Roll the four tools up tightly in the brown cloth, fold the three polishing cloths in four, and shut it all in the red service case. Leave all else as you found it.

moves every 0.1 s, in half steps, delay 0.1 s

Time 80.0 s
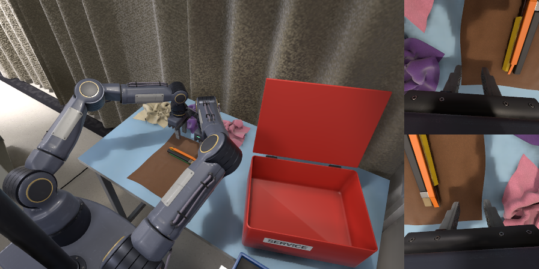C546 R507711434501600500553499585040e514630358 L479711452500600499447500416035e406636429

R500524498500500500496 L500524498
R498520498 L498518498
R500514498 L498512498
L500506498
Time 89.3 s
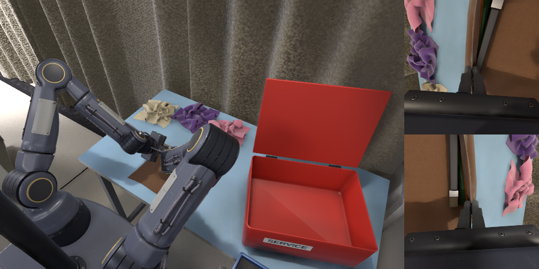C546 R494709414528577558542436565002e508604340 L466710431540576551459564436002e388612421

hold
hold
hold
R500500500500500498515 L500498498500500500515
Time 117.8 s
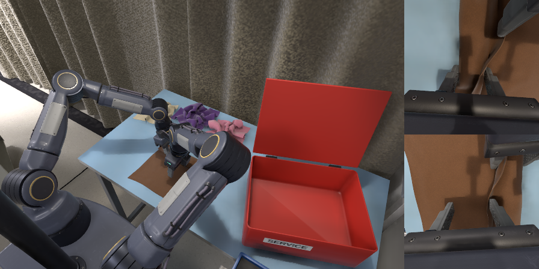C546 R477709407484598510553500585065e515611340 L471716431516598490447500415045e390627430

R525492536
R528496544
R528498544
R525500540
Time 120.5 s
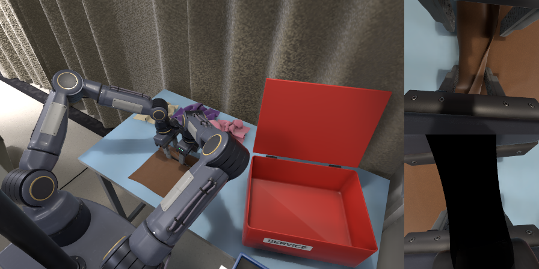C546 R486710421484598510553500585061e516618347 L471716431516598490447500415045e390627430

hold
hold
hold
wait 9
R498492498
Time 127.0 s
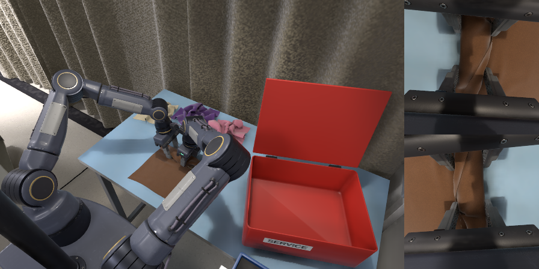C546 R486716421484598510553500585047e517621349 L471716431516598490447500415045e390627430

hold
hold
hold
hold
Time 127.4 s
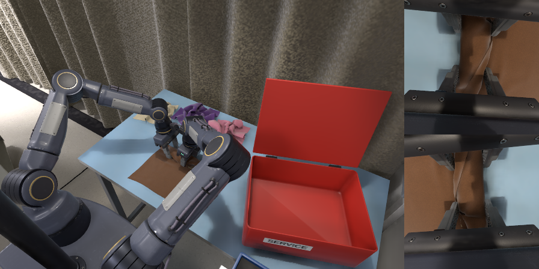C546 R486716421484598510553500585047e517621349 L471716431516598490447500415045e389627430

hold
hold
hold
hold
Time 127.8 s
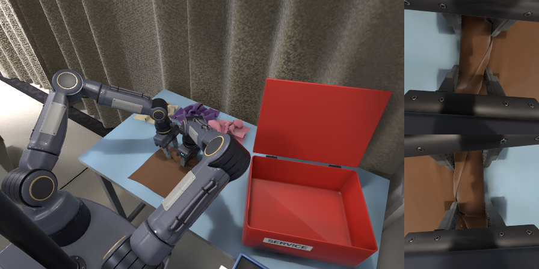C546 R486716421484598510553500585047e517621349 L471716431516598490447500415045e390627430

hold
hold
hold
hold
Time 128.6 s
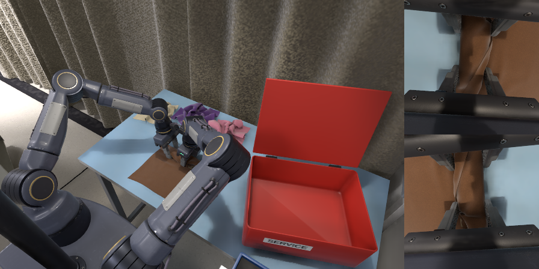C546 R486716421484598510553500585047e517621349 L471716431516598490447500415045e389627430

hold
hold
hold
hold
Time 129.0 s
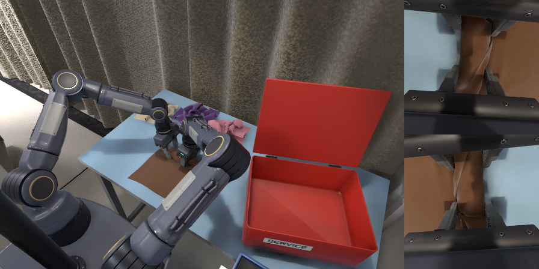C546 R486716421484598510553500585047e517621349 L471716431516598490447500415045e390627430

hold
hold
hold
hold
hold
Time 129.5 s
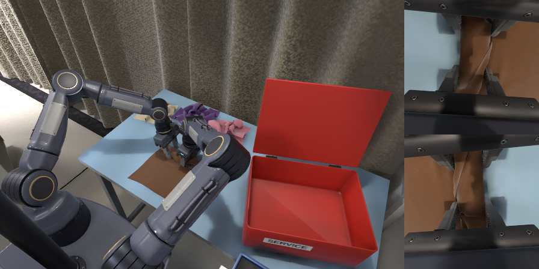C546 R486716421484598510553500585047e517621349 L471716431516598490447500415045e390627430

hold
hold
hold
hold
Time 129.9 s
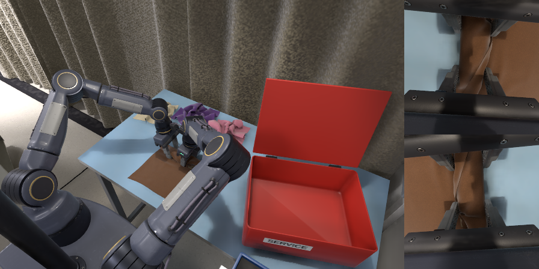C546 R486716421484598510553500585047e517621349 L471716431516598490447501415045e389627430

hold
hold
hold
hold
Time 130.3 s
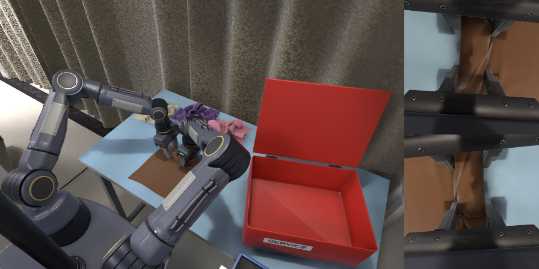C546 R486716421484598510553500585047e517621349 L471716431516598490447500415045e389627430

hold
hold
hold
hold
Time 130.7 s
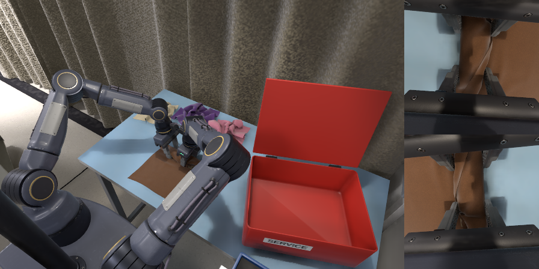C546 R486716421484598510553500585046e517621349 L471716431516598490447500415045e389627430

hold
hold
hold
hold
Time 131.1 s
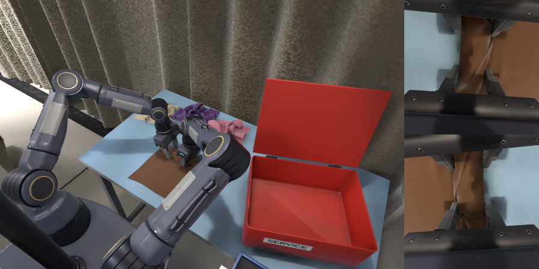C546 R486716421484598510553500585046e517621349 L471716431516598490447500415045e389627430

hold
hold
hold
hold
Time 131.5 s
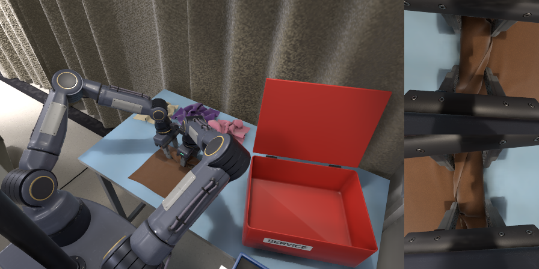C546 R486716421484598510553500585047e517621349 L471716431516598490447500415045e389627430

hold
hold
hold
hold
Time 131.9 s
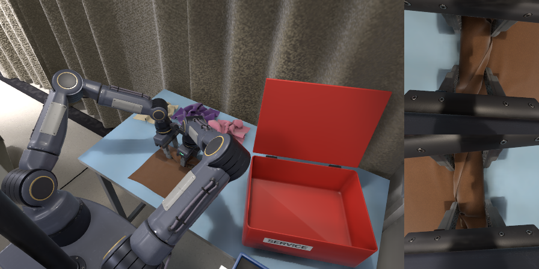C546 R486716421484598511553500585047e517621349 L471716431516598490447500415045e389627430

hold
hold
hold
hold
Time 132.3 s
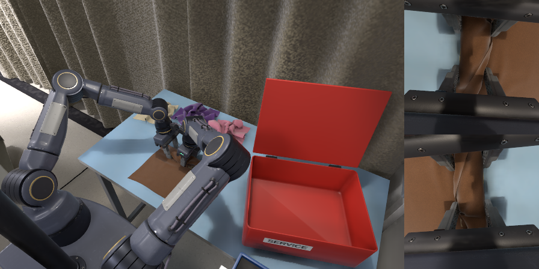C546 R486716421484598510553500585047e517621349 L471716431516598491447501415045e389627430

hold
hold
hold
hold
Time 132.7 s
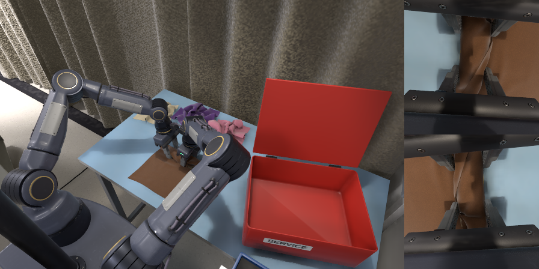C546 R486716421484598510553500585047e517621349 L471716431516598490447500415045e389627430

hold
hold
hold
hold
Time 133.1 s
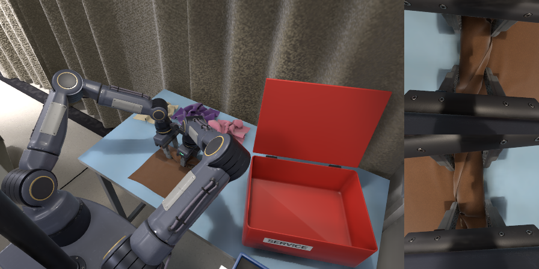C546 R486716421484598510553500585047e517621349 L471716431516598490447501415045e389627430

hold
hold
hold
hold
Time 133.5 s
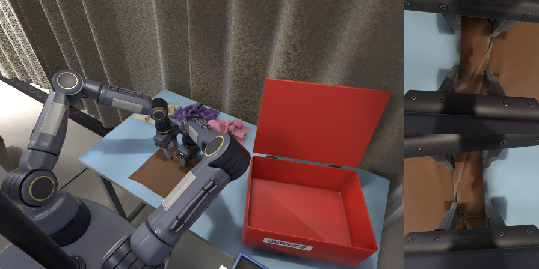C546 R486716421484598511553500585047e517621349 L471716431516598490447500415045e390627430

hold
hold
hold
hold
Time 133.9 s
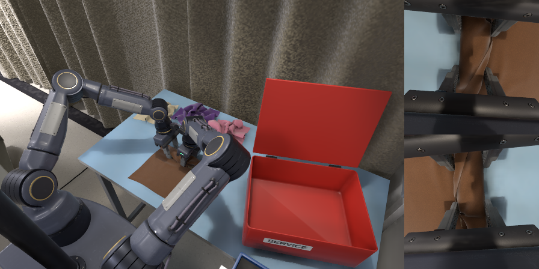C546 R486716421484598511553500585047e517621349 L471716431516598490447500415045e390627430

hold
hold
hold
L500498498500500500515
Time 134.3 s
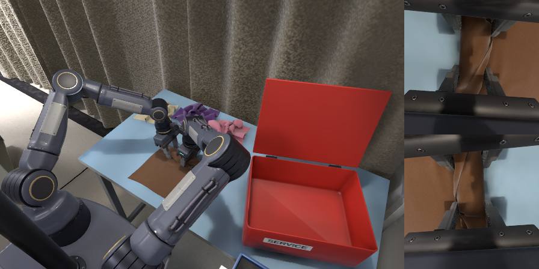C546 R486716421484598510553500585047e517621349 L471716431516598490447500415045e389627430

hold
hold
hold
hold
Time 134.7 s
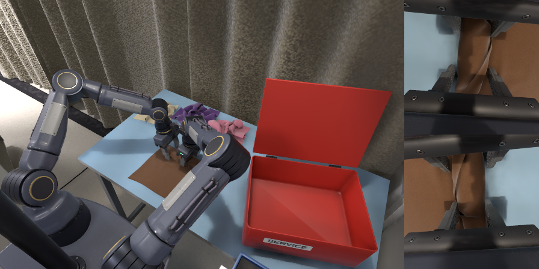C546 R486716421484598511553500585046e517621349 L471716431516598490447500415060e390627430

hold
hold
L498492500
L500484500
L500474500
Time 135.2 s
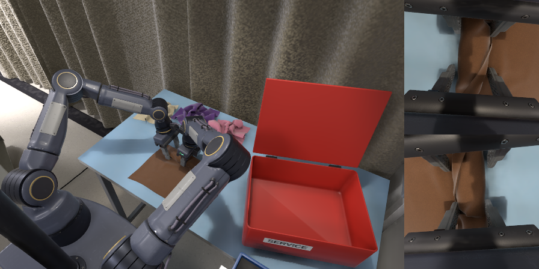C546 R486716421484598511553500585046e517621349 L471715431516598490447500415060e389627430

L500468500
L503466504
L506470509500500502500
L509482519501500504500
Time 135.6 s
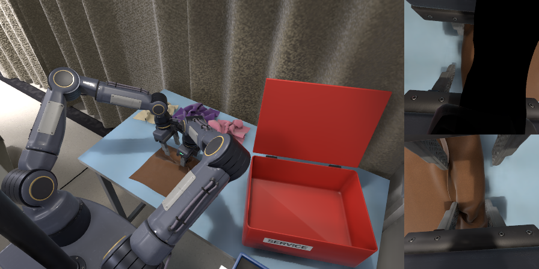C546 R486716421484598511553500585047e517621349 L471708432516598490447500415060e389624428

R500500498 L515494528503500506500
L516500534505500507500
L516502532505500507500
L512508520
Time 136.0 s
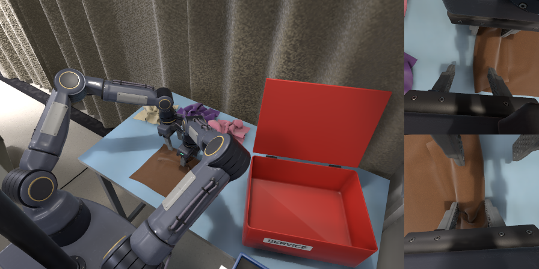C546 R486716421484598511553500585047e517621349 L475708439511599493447500415060e395626428

L506514511
L501514504
L500508500
L500504498
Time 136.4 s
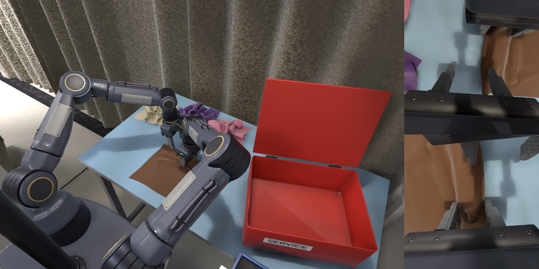C546 R486716421484598511553500585047e517621349 L475710440510599493447500415060e396628429

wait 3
L498498498
hold
L498500498
L500504498
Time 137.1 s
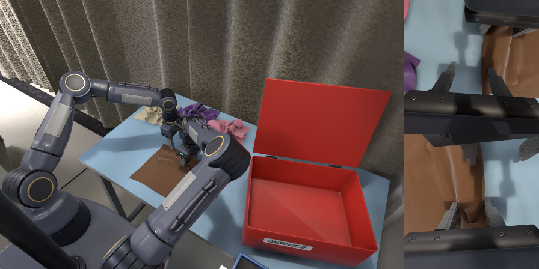C546 R486716421484598511553500585047e517621349 L475711440511599493447500415060e396628429

L500506498
L500504498
L497504496
L497506496
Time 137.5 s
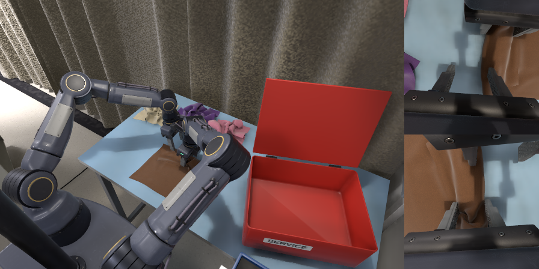C546 R486716421484598510553500585047e517621349 L476712440511599493447500415060e396628429

L498506498
L500498498
R500498498
L500498498
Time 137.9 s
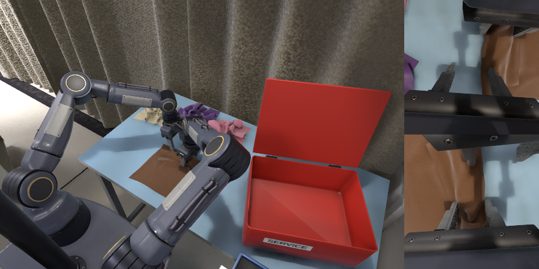C546 R486716421484598510553500585047e517621349 L475712440511599493447500415060e396629429

hold
hold
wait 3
L497498496
L495498493502500502500
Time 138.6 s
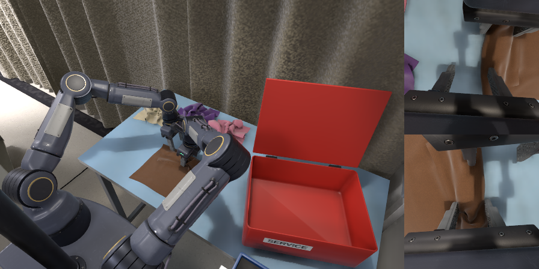C546 R486715421484598511553500585047e517621349 L475712440511599493447500415060e396628429

L492498489
L492500489
L492500489
L494498489
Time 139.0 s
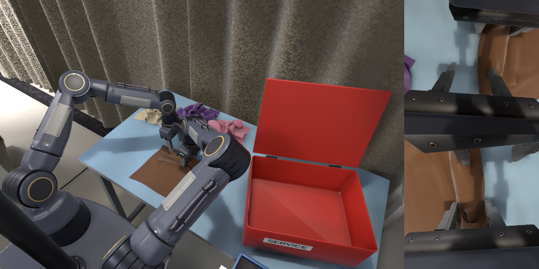C546 R486715421484598510553500585047e517621349 L474712438510599494447500415060e395627428

L494498487
L492500487
L492498491
hold
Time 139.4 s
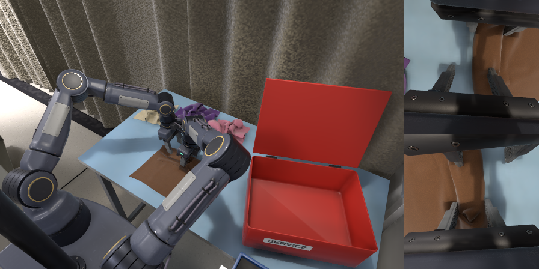C546 R486715421484598511553500585047e517621349 L473712436510599494447500415060e394626428

L500498498
hold
hold
hold
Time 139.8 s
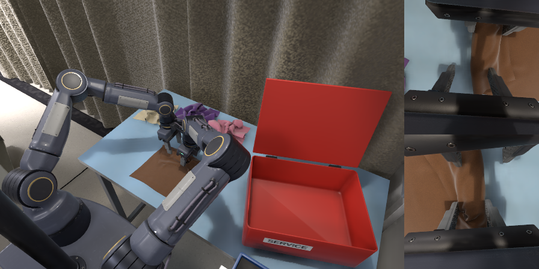C546 R486715421484598511553500585047e517621349 L473712436510599494447500415060e394626428

hold
R500504498
hold
hold
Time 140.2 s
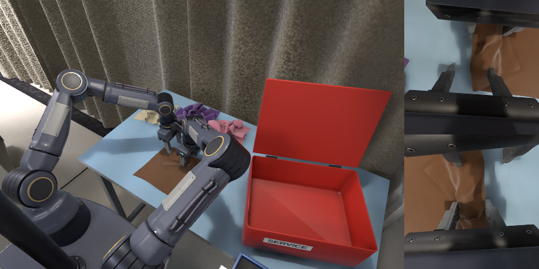C546 R486715421484598511553500585047e517621349 L473712436510599494447500415060e394626428

hold
hold
hold
hold
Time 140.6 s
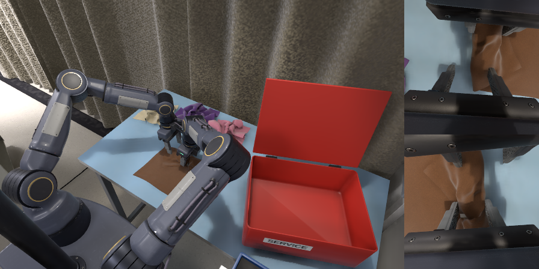C546 R486715421484598511553500585047e517621349 L473712436510599494447500415060e394626428

hold
hold
hold
hold
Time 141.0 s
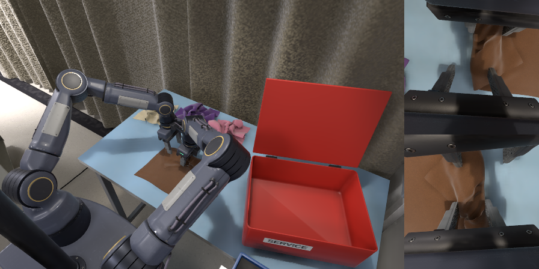C546 R486715421484598511553500585047e517621349 L473712436510599494447500415060e394626428

hold
hold
hold
hold
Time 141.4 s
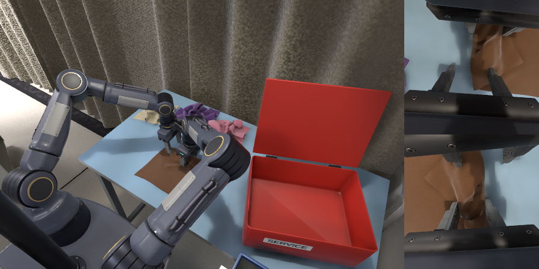C546 R486715421484598511553500585047e517621349 L473712436510599494447500415060e394626428

hold
hold
hold
hold
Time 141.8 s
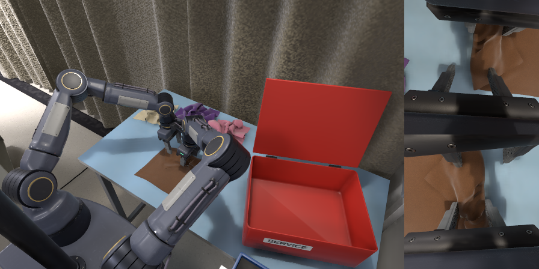C546 R486715421484598511553500585047e517621349 L473712436510599494447500415060e394626428

hold
hold
hold
hold
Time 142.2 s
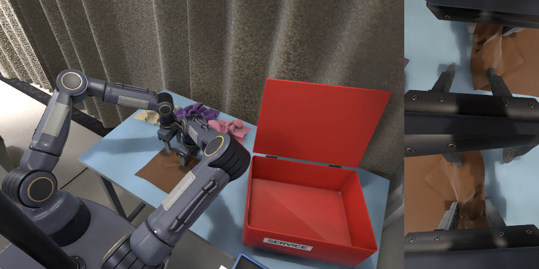C546 R486715421484598511553500585047e517621349 L473712436510599494447500415060e394626428

hold
hold
hold
hold
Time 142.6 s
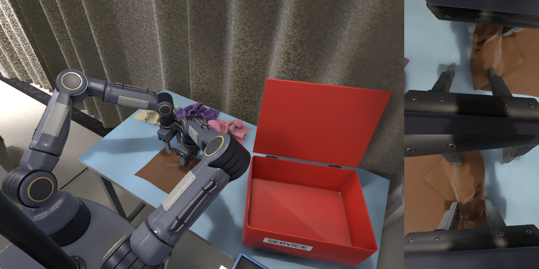C546 R486715421484598511553500585047e517621349 L473712436510599494447500415060e394626428

hold
hold
hold
hold
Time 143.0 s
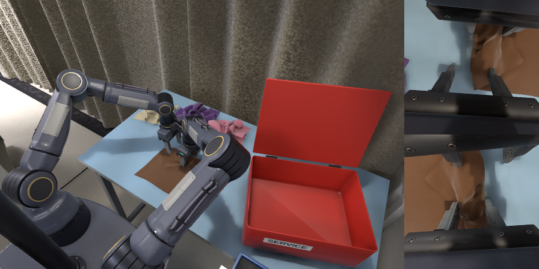C546 R486715421484598511553500585047e517621349 L473712436510599494447500415060e394626428

hold
hold
hold
hold
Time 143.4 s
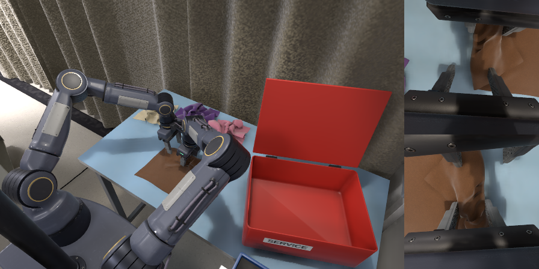C546 R486715421484598511553500585047e517621349 L473712436510599494447500415060e394626428

hold
hold
hold
hold
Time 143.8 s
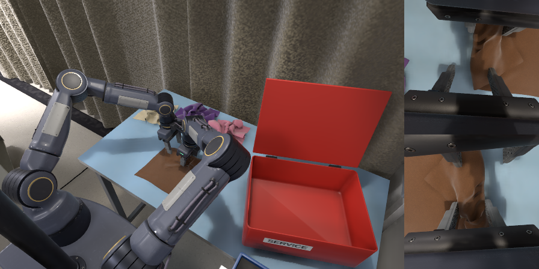C546 R486715421484598511553500585047e517621349 L473712436510599494447500415060e394626428

hold
hold
hold
hold
